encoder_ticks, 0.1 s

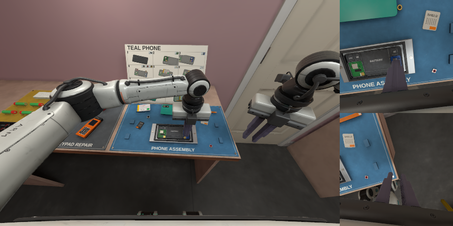R joints 124 68 -122 124 -80 83 -100, 366 -299 99, 0 0 -100, -47 -88 0, 21. L joints 82 0 -87 81 81 -92 78, 423 -74 31, 0 0 -100, -5 -100 0, 0. Torso joints 346. Base. Head 0 48. Camera 149 0 470, 67 0 -74, 0 -100 0
3456,2819,655,3457,1134,2988,912,21,2976,2046,1061,2974,2970,1005,2940,0,346,0,0,2048,2049,2594

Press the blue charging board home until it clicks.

3455,2818,654,3453,1135,2987,909,21,2964,2044,1052,2965,2960,1015,2934,0,346,0,0,2048,2049,2594
